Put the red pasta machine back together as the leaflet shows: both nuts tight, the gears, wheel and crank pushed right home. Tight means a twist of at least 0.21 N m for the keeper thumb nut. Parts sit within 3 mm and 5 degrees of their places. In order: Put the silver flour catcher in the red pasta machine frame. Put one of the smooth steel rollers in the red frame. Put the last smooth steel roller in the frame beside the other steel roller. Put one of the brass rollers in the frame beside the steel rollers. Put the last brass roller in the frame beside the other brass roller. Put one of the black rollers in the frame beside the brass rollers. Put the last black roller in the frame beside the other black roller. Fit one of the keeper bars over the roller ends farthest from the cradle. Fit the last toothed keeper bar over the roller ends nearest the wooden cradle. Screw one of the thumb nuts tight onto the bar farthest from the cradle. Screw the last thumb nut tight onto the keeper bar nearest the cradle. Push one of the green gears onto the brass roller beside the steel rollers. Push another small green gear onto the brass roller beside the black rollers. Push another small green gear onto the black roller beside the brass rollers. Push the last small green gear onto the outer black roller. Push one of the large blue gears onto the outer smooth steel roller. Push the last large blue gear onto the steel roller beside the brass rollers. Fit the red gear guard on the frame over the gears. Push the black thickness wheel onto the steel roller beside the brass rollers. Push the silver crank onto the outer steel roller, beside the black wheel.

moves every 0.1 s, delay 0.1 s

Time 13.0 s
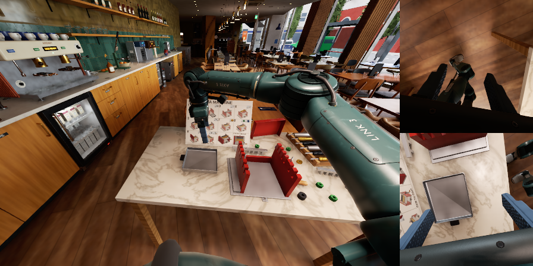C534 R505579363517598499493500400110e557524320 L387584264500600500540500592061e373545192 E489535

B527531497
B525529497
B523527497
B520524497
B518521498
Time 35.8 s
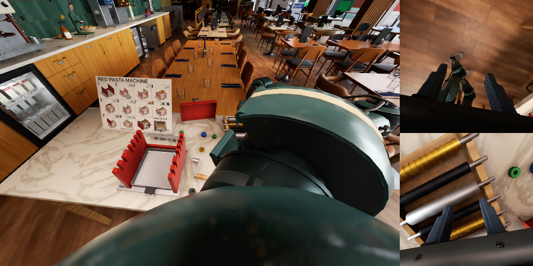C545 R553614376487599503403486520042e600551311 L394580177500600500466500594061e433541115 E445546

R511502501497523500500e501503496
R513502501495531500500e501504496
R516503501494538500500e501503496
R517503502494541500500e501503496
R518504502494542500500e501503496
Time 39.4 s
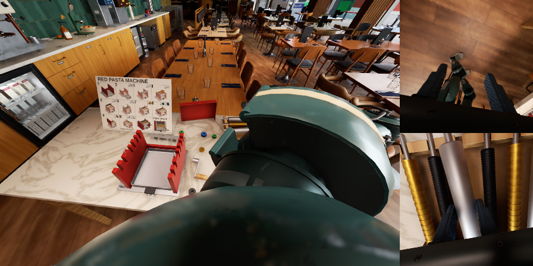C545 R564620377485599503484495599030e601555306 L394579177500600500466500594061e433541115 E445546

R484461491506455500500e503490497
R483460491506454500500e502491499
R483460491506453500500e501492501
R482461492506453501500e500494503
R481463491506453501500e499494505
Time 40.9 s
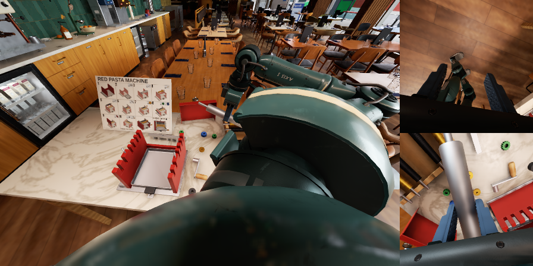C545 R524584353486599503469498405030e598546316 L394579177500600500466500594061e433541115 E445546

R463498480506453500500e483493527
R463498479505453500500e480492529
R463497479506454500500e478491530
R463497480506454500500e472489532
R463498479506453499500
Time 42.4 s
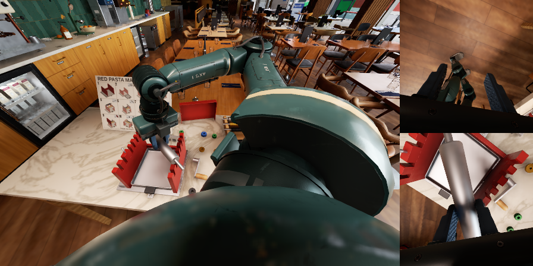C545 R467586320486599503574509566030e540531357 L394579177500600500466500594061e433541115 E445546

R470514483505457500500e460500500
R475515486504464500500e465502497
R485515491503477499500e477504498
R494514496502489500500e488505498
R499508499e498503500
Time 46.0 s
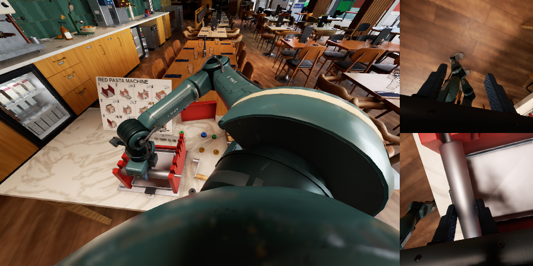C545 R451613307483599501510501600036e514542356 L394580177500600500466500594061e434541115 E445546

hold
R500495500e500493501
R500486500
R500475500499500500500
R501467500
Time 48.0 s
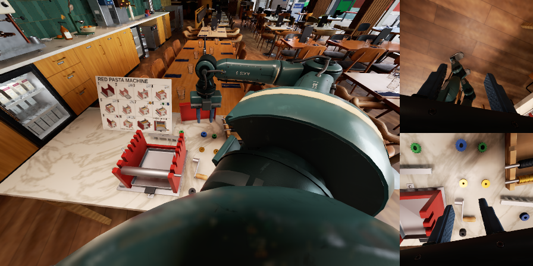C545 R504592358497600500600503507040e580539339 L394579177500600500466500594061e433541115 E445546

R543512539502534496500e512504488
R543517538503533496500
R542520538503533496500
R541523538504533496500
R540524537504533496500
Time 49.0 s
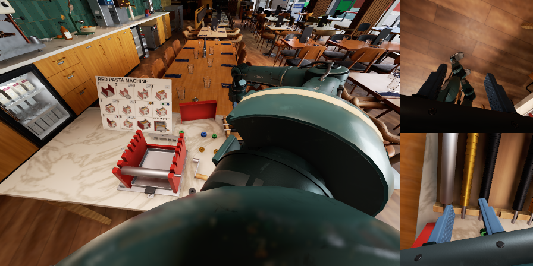C545 R551612402511599501531497405040e582540338 L394579177500600500466500594061e433541115 E445546

R521511522503518498500
R511507513502510499500
R504503506502504499500
hold
hold
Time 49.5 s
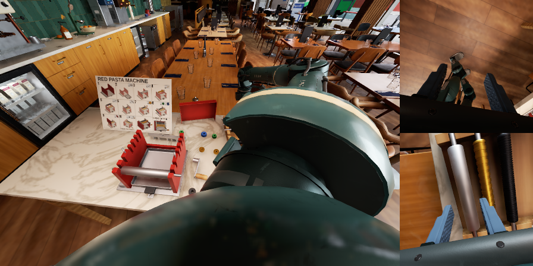C545 R562618411514599500502500400043e576540343 L394579177500600500466500594061e433541115 E445546

hold
hold
hold
R502508500500500501500
R504516500501500501497
R506520500502500501500
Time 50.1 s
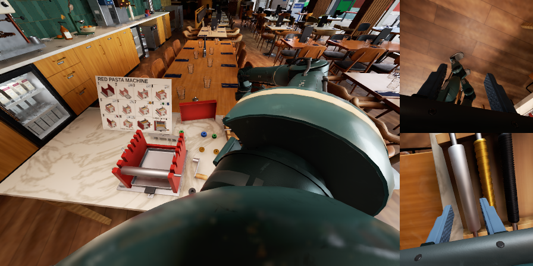C545 R561618412514599501502501400043e575540343 L394579177500600500466500594061e433541115 E445546

R506521500502500501500
R504520501
R503518501
R502516501
R502514501
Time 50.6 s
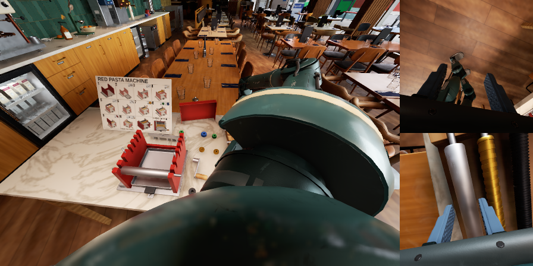C545 R564629412512599503502502400040e572540345 L394579177500600500466500594061e433541115 E445546

R501508500
hold
hold
hold
R500500500500500501460
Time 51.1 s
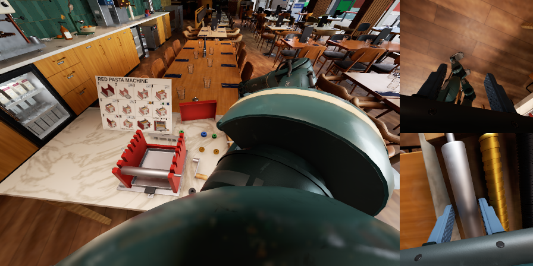C545 R564634412512599503502502400040e570541347 L394579177500600500466500594061e433541115 E445546

hold
R501500500
hold
R500498501
R500489501
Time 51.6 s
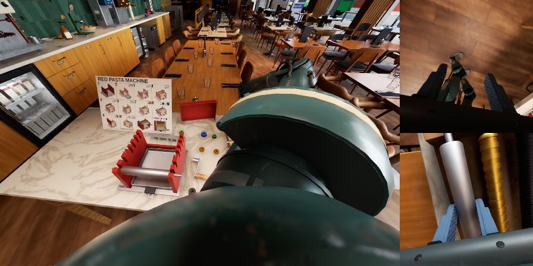C545 R564634412511599502502502400030e570541347 L394579177500600500466500594061e433541115 E445546

R499478500
R494470497
R487467493
R475463486
R464461480
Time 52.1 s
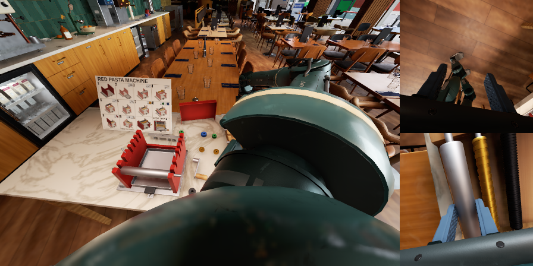C545 R561621409512599503502503400030e577540342 L394579177500600500466500594061e433541115 E445546

R458460477
R456460476499501500500
R455461475
R455463473
R454466471
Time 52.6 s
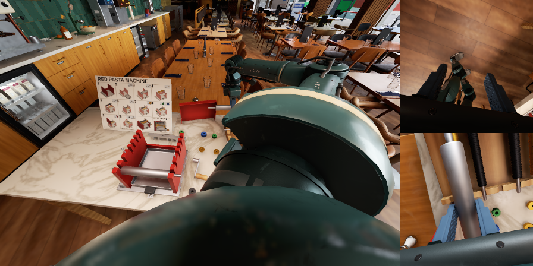C545 R539601396512599503501503400030e582539338 L394579177500600500466500594061e433541115 E445546

R453469468499501500500
R452473465
R452477463499501500500
R453481461
R453484459500501500500
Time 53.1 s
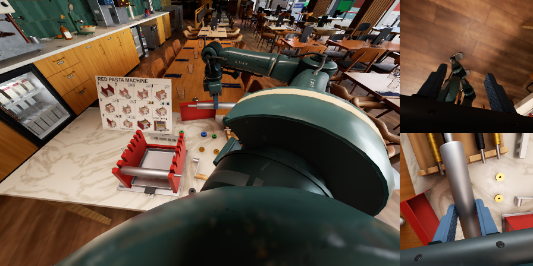C545 R518588380512599502499502400030e577538342 L394579177500600500466500594061e433541115 E445546

R453485458500501500500
R453486458499501500500
R453487457499501500500e464491518 Le499500500
R454489457499502500500
R454490456
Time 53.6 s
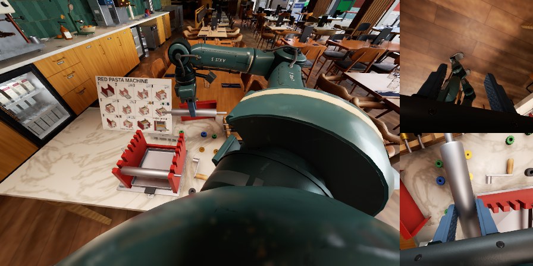C545 R491580355512599501496501400030e561536351 L394579177500600500466500594061e433541115 E445546

R455492455499501500500
R456493454499501500500e448489510
R456495454499502501500
R456496454500502501500
R457498454
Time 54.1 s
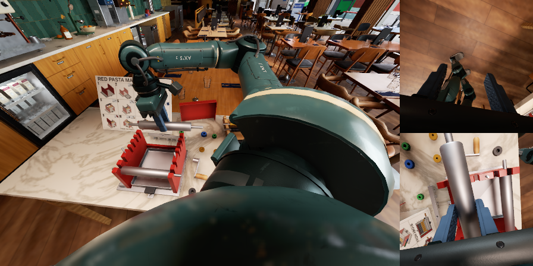C545 R468577331511599499493500400030e535530357 L394579177500600500466500594061e433541115 E445546

R460506459499501500500
R465516466
R478532482499501500500e472511495
R491542497e491515499
R499538503
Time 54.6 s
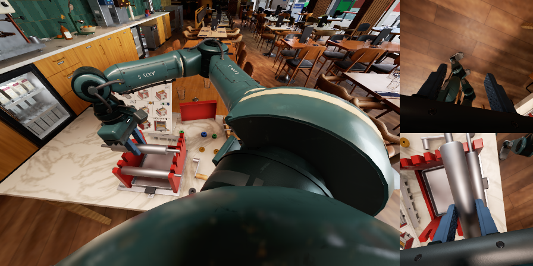C545 R451588315512599498491499400030e510532355 L394580177500600500466500594061e434541115 E445546

R500527502
R500512500
hold
R500498500
hold
hold
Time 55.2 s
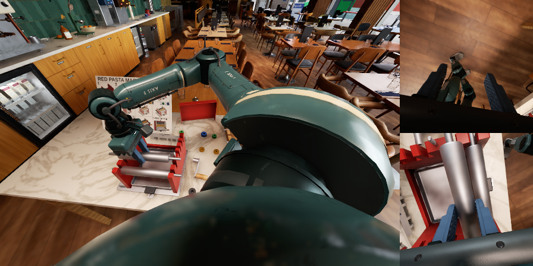C545 R451597316512599497491499400030e509537355 L394579177500600500466500594061e433541115 E445546

R499501500501500502500
R499503499502501503500
R500505499501501503500
R500505500501500502500
R502503500
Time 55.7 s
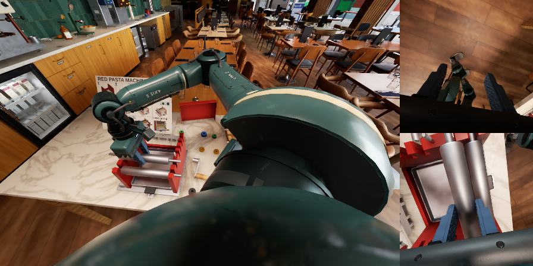C545 R451600315507600499490500401030e510538355 L394579177500600500466500594061e433541115 E445546

R505501499
R506499499
R506498499
R504499499499500498500
R503502499499500495500
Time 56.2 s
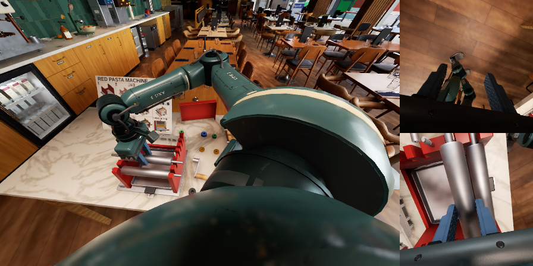C545 R452601315506600500490500400030e512538356 L394579177500600500466500594061e433541115 E445546

R501502499499500495500
R499501499
R499502500498500499500
R499505500494500500500
R500507500488500501500
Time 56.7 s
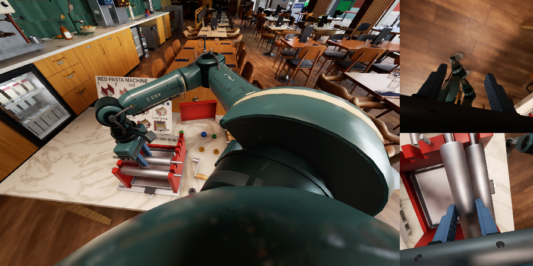C545 R452603315512599496490497401030e510539355 L394579177500600500466500594061e433541115 E445546

R501507499483500502500
R500506499480500502500
R500505498478500502500
R500504498476500503500
R500503498476500503500
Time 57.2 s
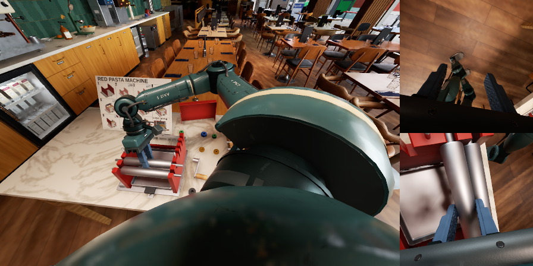C545 R452607315509594467491467406030e518546356 L394579177500600500466500594061e433541115 E445546

R500503498477500503500
R500504498479500502500
R500504498484500502500
R500504498488500501500
R501504498
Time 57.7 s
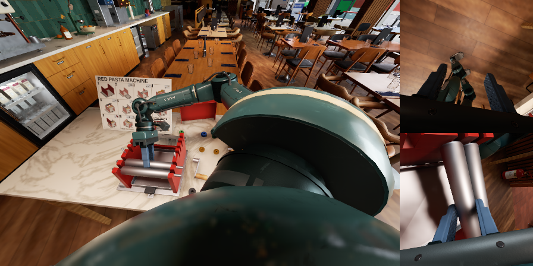C545 R452610315506573432494432427030e522554356 L394579177500600500466500594061e433541115 E445546

R500503498498500500500
hold
hold
R501503498
hold
R500498500500500500500
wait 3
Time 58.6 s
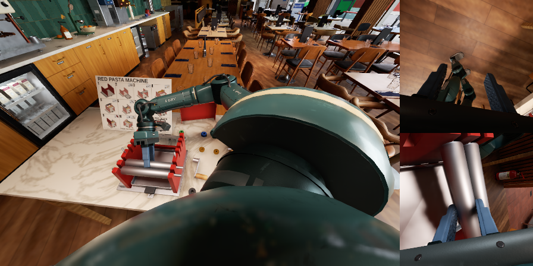C545 R452611315506570429494429430030e522555355 L394579177500600500466500594061e433541115 E445546

R500500500500500500510
R500500500500500500507
hold
hold
hold
R501497504
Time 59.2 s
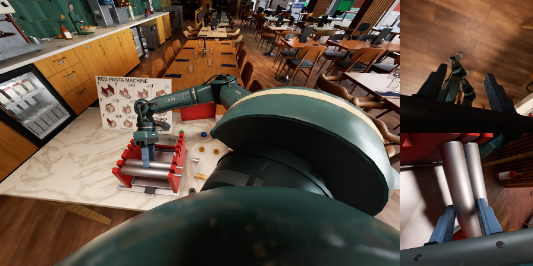C545 R451611315505570429494429430037e522555355 L394579177500600500466500594061e433541115 E445546

R502492509502500500500
R501483510511499499500
R501476507523499497500
R510472511527499497500
R523472518525499498500
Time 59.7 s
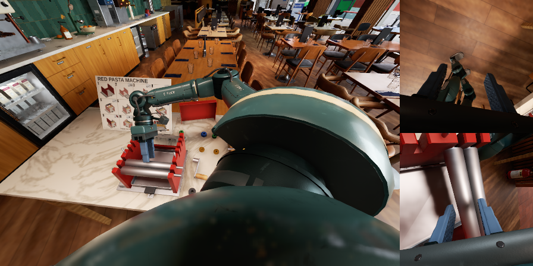C545 R452604318507581442493442419037e523549357 L394579177500600500466500594061e433541115 E445546

R536478527517499498500
R544485532509499499500
R548491534505498499500
R549495535504498499500
R549498535504498499500
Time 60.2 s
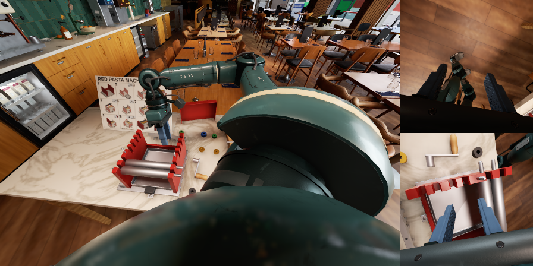C545 R471594333509594468494468405037e541540357 L394579177500600500466500594061e433541115 E445546

R550500534504498499500
R550500534504499499500
R549500535504499499500
R549501535505498499500
R549502535505498500500
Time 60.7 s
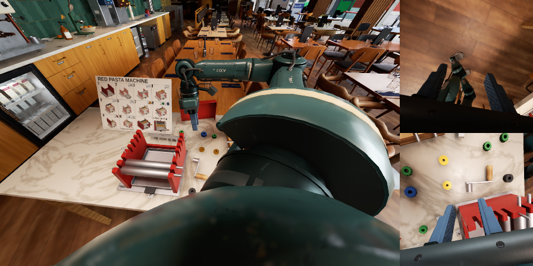C545 R498593352511596476496476403037e565538349 L394579177500600500466500594061e433541115 E445546

R549505535504499500500
R549509534504499499497e525498483
R548515533505498499497e521499484
R546519532505498499500e518500486
R545522532505499499500e513499489
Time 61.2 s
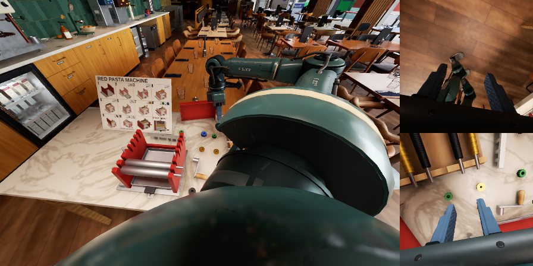C545 R524597372512598485499485401034e580536339 L394579177500600500466500594061e433541115 E445546

R545525532505499499500e510499491
R545525532506499500500
R545525531505498500500
R543523530505498499500
R538522528505499499500
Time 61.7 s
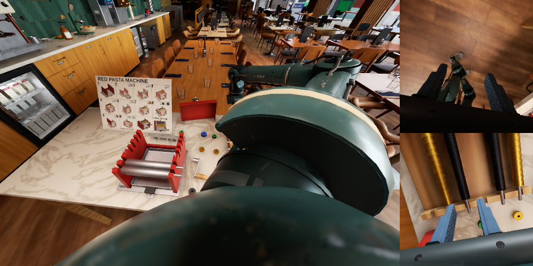C545 R548611389513599494501494400034e585536335 L394579177500600500466500594061e433541115 E445546

R529517522504499500500
R521512515503499500500
R511506508
R503502503
hold
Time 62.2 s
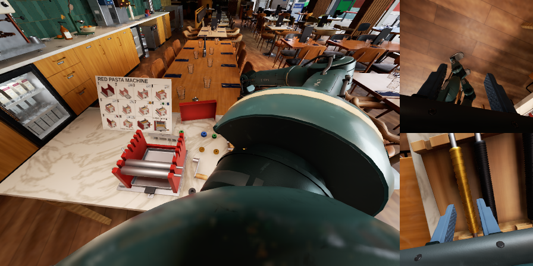C545 R562619400514599500503500400034e584536336 L394579177500600500466500594061e433541115 E445546

hold
R502511500501500501500
R504521499502500501500
R505525499502500501500
R504524500502500501497
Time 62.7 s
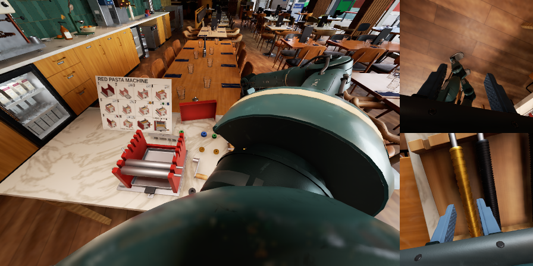C545 R563623400513599501503501400034e583536337 L394579177500600500466500594061e433541115 E445546

R503522501
R502519501
R501511500
hold
hold
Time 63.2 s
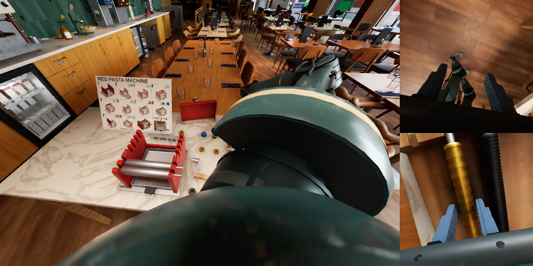C545 R565634400512599503502503400031e580537340 L394579177500600500466500594061e433541115 E445546

hold
hold
hold
R500500500500500500469
hold
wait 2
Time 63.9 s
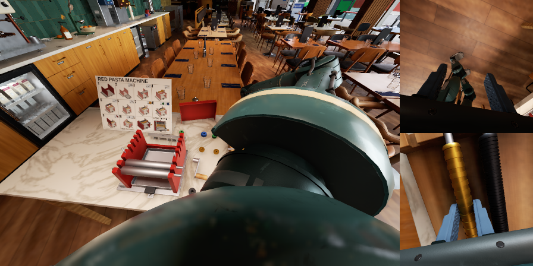C545 R565634400512599503503503400023e580537340 L394579177500600500466500594061e433541115 E445546

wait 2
R500494500
R500484500e508499494
R497474499e512498490
R492467495e513497488
R483464490500501501500e513497487
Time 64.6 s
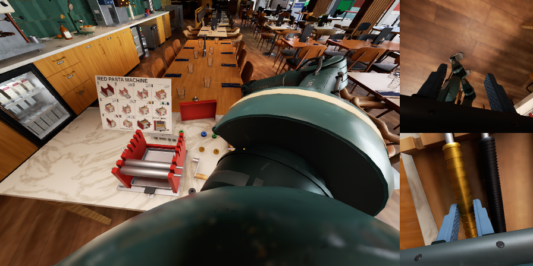C545 R565630400512599503503502400023e583537337 L394579177500600500466500594061e433541115 E445546

R472462483499501500500e512499488
R463461478499501500500e508497490
R459459476500502500500e505497494
R459460475e502500498
R459459476499501500500
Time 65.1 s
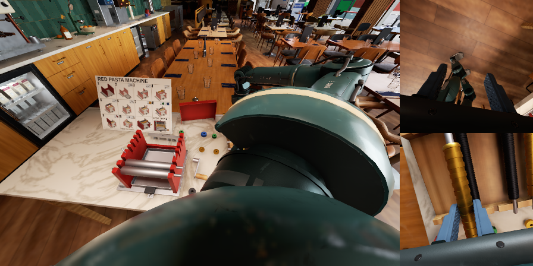C545 R550608390512599502500502400023e588535331 L394579177500600500466500594061e433541115 E445546

R458459476499501501500
R457460475
R455465473500502500500
R452473471
R449483469499501500500
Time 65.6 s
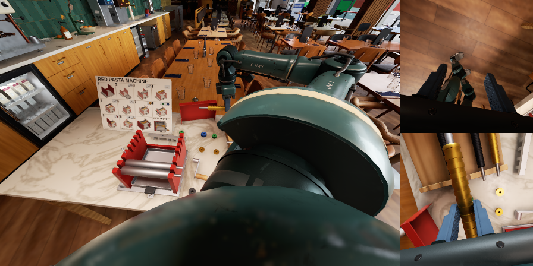C545 R528588376512599502498502400023e585536335 L394579177500600500466500594061e433541115 E445546

R447492468499501500500
R447497467500501500500
R446499467500501500500
R447501467500501500500
R447504467500501500500
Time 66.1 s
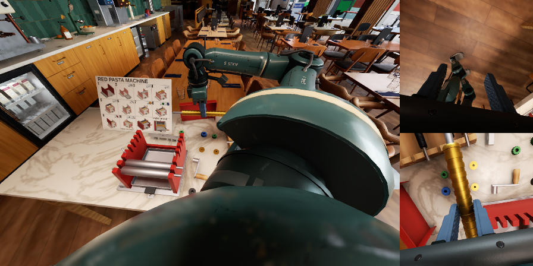C545 R501584359512599501495501400023e568537348 L394579177500600500466500594061e433541115 E445546

R448506468500501500500e449503519 Le500500499
R449509468500501501500e448501515
R449510468500502501500
R449511468
R450511470500501500500
